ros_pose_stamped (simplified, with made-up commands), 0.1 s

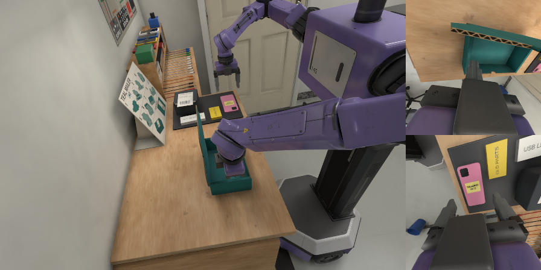R 391 -309 115, 1 1 -100, 100 -6 1, 86. L 488 182 110, -1 -27 -96, -5 -96 27, 0. Base. Camera 552 579 642, 0 -74 -67, -98 13 -15
right_pose: {position: {x: 0.3906, y: -0.3088, z: 0.1146}, orientation: {x: 0.728, y: 0.685, z: 0.008, w: 0.000}}
right_gripper: {position: 0.0864}
left_pose: {position: {x: 0.4881, y: 0.1822, z: 0.1095}, orientation: {x: 0.990, y: -0.027, z: -0.003, w: 0.137}}
left_gripper: {position: 0.0000}
base: {forward: 0.0000, left: 0.0000, turn_left: 0.000}

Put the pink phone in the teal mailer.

right_pose: {position: {x: 0.3900, y: -0.3138, z: 0.1142}, orientation: {x: 0.720, y: 0.694, z: 0.002, w: 0.001}}
left_pose: {position: {x: 0.4882, y: 0.1826, z: 0.1090}, orientation: {x: 0.990, y: -0.027, z: -0.003, w: 0.137}}
left_gripper: {position: 0.0003}
base: {forward: -0.0001, left: 0.0000, turn_left: 0.000}
